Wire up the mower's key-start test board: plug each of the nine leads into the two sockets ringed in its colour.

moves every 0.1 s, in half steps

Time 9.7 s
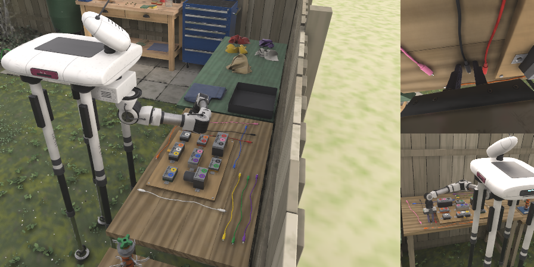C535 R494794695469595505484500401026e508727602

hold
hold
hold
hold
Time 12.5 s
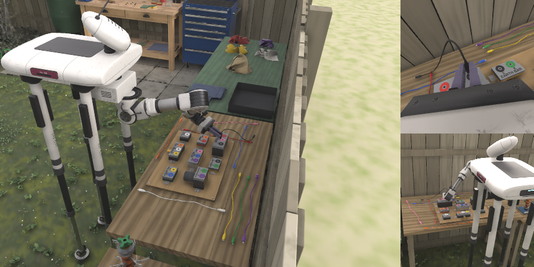C535 R541761624582534453450500413011e506683584

R503504494
hold
R500500500
hold
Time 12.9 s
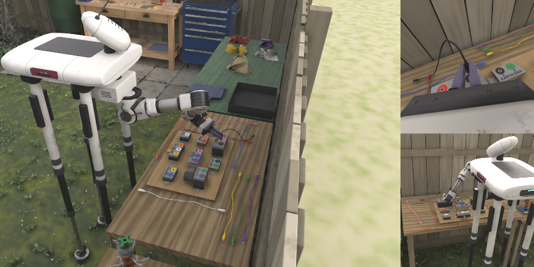C535 R541761624582531452450499414011e506684585

hold
hold
R500516500501502499500
R503530500
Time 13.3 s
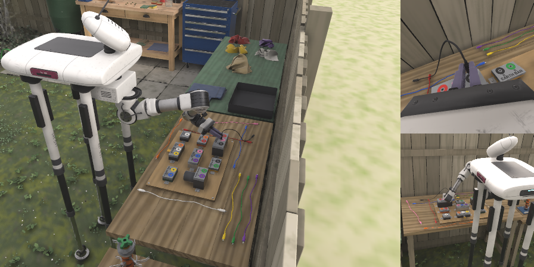C535 R542762624582531452449500414011e506684585

R503532500
R500522500
R500514500
R500514500
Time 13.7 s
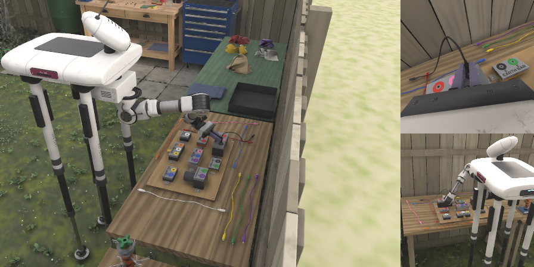C535 R542767624582531451449500414011e508689586

R500518500
R499522501
R499522501
R500524500
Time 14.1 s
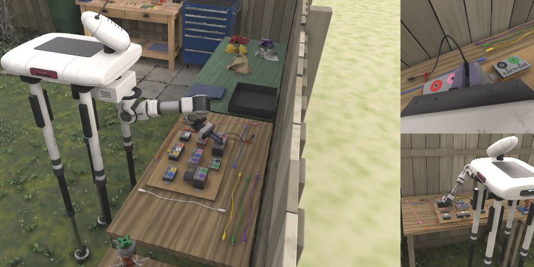C535 R542769624582529451449500414011e508691587

hold
R500518500502498504500
hold
hold
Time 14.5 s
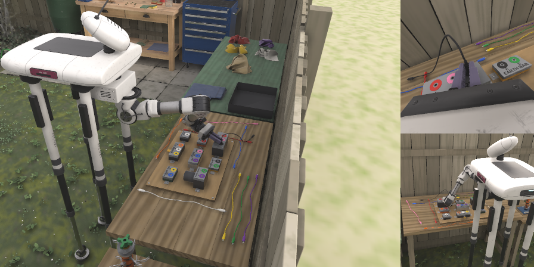C535 R542770624583528451449501414011e508692588

R500508500
R500498500e496484499
R500496500e497484495
Re499492499
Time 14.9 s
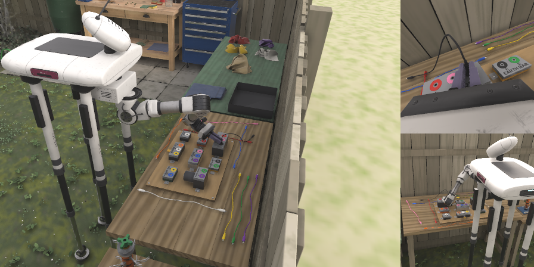C535 R542770624582530452449500414011e508690587

hold
hold
R499496501500500500515
hold
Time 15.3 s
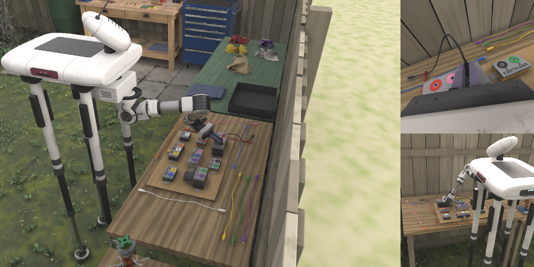C535 R542770624582531452449500414011e508690587

hold
hold
hold
hold
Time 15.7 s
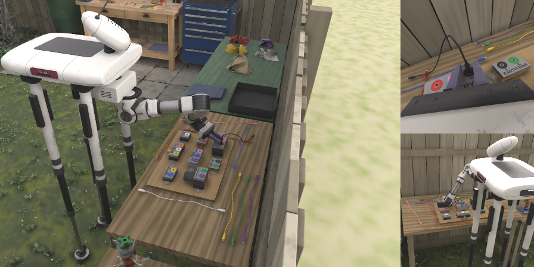C535 R542769624582531452449500414026e508689587

R497502500
R485496508505500507500
R470490519511500515500
R459484525515500522500
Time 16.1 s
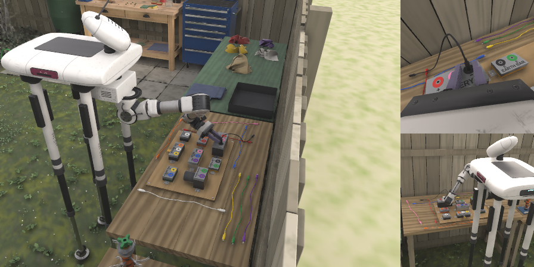C535 R539768625580536453449501414026e508688586

R459484525516500527500
R473482516520500534500
R492476506522502536500
R506468505516500525500
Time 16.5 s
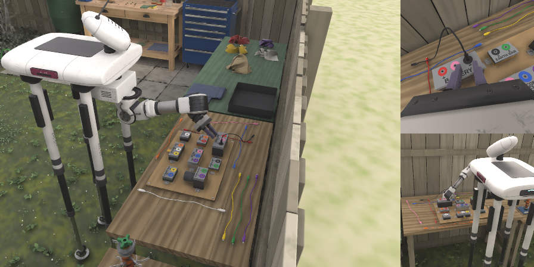C535 R533764629570559459449501414026e504683576

R515464510508502512500e485470481
R528470520506508508500
R538480523508518512500
R538490523514526518500
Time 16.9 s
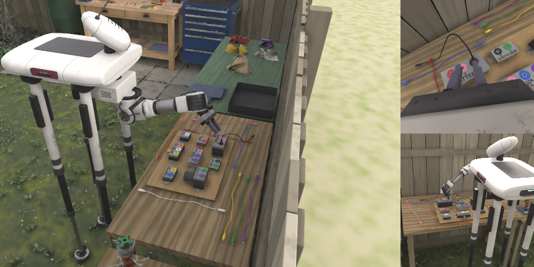C535 R538758632562567459444501417026e503680574

R528496520520534523500
R522498517523538526500
R524498516524540524500
R525498517527540521500
